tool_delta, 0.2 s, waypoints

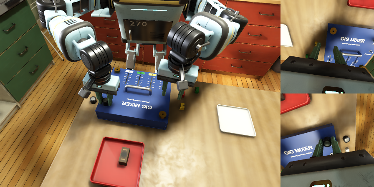R -120 517 402, -1 100 -1, -98 -1 20, 26. L 118 445 383, 0 100 2, -96 0 29, 42. Base. Camera 1420, 2 76 65, 100 -2 0

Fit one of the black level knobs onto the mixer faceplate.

R500500500500500500516 L500500500500500500500 B500500500
